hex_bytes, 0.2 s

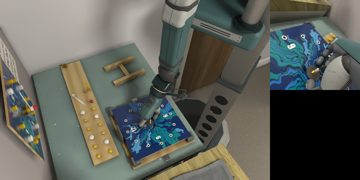R 55 805 432, 6 100 -7, -75 0 -66, 24, tips 16 20 107, 16 74 107, 7 43 73. Base. Camera 840, 0 80 60, 100 1 0

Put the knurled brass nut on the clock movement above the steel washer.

76B8177C27F77CF83EC557FE8257F38037F2802800800800800800800
